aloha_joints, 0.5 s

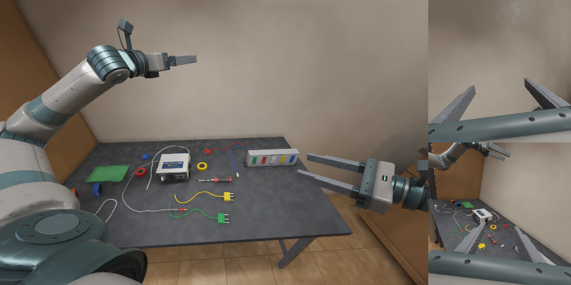R joints 38 38 -24 128 -92 60 -21, 538 -49 365, 25 93 -27, 97 -23 10, 72. L joints 48 82 -15 128 46 -56 -125, 624 471 599, 100 -1 -7, 0 -100 8, 128. Torso joints 805. Base. Head 29 38. Camera 130 43 694, 69 38 -61, 48 -87 0
[0.839, 1.426, -0.266, 2.237, 0.797, -0.976, -2.180, 1.00, 0.667, 0.656, -0.411, 2.227, -1.604, 1.049, -0.363, 0.56, 0.805, 0.000, 0.000, 0.000, 0.506, 0.655]

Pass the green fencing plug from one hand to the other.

[0.838, 1.428, -0.265, 2.237, 0.797, -0.974, -2.179, 1.00, 0.744, 0.528, -0.708, 2.140, -1.704, 1.231, -0.501, 0.53, 0.805, 0.000, 0.000, 0.000, 0.506, 0.655]
